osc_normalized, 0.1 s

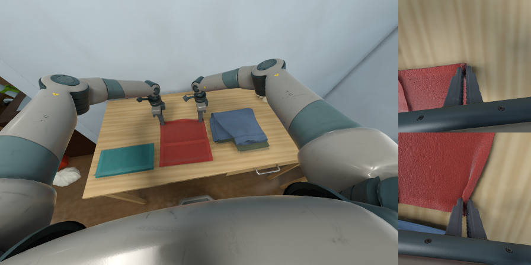R 673 -103 815, -10 0 -99, 99 0 -10, 9. L 684 149 815, -10 0 -100, 100 0 -10, 6. Base. Head -9 57. Camera 126 -10 1525, 53 -8 -84, -15 -99 0

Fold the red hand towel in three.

[-0.004, -0.002, 0.001, 0.000, 0.000, 0.000, 0.88, 0.000, 0.000, 0.000, 0.000, 0.000, 0.000, 0.89, 0.000, 0.000, 0.000, 0.000, 0.000]
